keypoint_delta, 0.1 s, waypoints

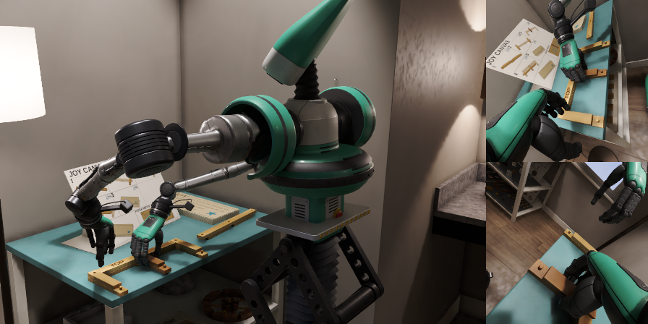R -276 652 1400, 0 100 -2, -53 -2 -85, 23, tips 15 26 124, 20 65 125, 4 64 125, -13 62 121, -27 61 110. L -364 555 1223, 0 100 0, 0 0 -100, 60, tips 15 -9 124, 21 -84 125, 4 -85 126, -12 -85 121, -28 -87 109. Base. Camera 676, 0 23 97, 100 -1 0

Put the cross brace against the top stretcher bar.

R500502501493500487508500511t501515496i500490497m500497499r500497499 L500500500498501495499501504t500500499i500500501m500500500r500500500l500501500 B500500500
